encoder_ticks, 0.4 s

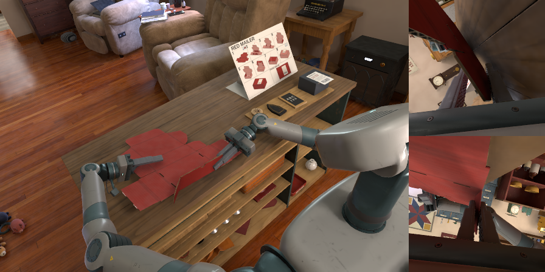R joints 44 35 -46 96 -62 60 -71, 586 -15 71, -9 97 -24, -99 -12 -10, 8. L joints 63 30 -53 48 131 -84 162, 744 154 72, -7 -95 -30, 36 26 -90, 37. Torso joints 586. Base. Camera -35 338 863, 66 -35 -66, -54 -83 -10
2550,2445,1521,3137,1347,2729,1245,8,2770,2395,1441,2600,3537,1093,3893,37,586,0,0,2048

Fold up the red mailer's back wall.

2559,2445,1509,3138,1333,2730,1261,5,2745,2424,1478,2704,3490,1143,3728,5,586,0,0,2048
